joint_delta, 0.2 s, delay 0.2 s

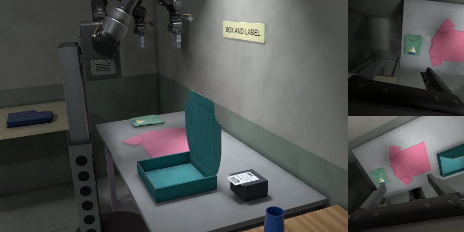R joints 147 -10 -131 96 -29 51 -156, 455 31 556, 0 0 -100, 0 -100 0, 110. L joints 4 133 -4 130 -60 32 136, 317 486 518, 0 0 -100, 0 -100 0, 110. Torso joints 932. Base. Camera 22 -1913 781, 19 93 -30, 98 -22 -4

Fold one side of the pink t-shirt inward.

R474496508501499456538500 L500500500499500500499500 B500500500
